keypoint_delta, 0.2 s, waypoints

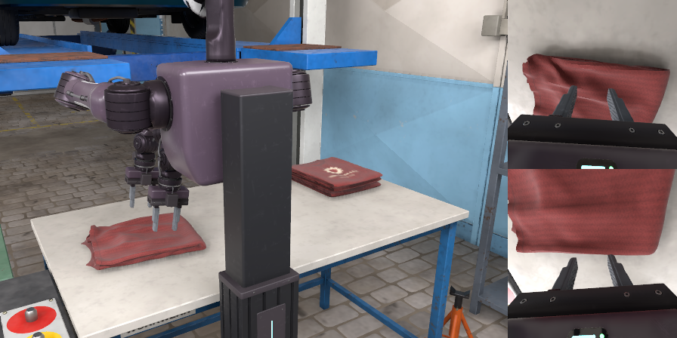R -266 584 1290, -15 99 -7, 88 16 44, 49. L -379 584 1476, -14 99 -7, 89 16 43, 49. Base. Camera 681, 0 30 95, 100 0 0

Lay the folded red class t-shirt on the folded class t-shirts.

R501500500499500500498500501 L500500500 B500446499
